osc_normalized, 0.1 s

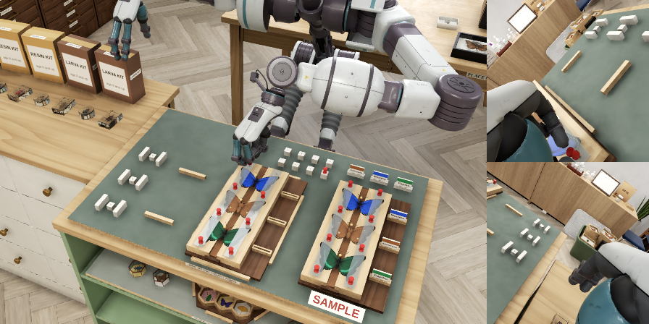R 540 -428 233, 0 0 -100, 100 0 0, 119, tips 21 -14 152, 30 130 154, 6 130 155. L 724 27 66, 7 11 -99, -94 33 -3, 5, tips 24 -40 132, 26 -76 134, 9 -55 79. Base. Camera 1681 392 988, -69 -28 -67, -38 93 0

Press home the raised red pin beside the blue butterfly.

[0.000, 0.000, 0.000, 0.000, 0.000, 0.000, -1.00, 0.000, 0.000, 0.000, 0.000, 0.000, 0.000, 0.000, 0.000, 0.000, -0.034, 0.015, -0.006, -0.010, 0.063, -0.001, 0.90, 0.000, 0.003, 0.006, 0.002, -0.004, 0.007, 0.000, -0.006, 0.006, 0.000, 0.000, 0.000]
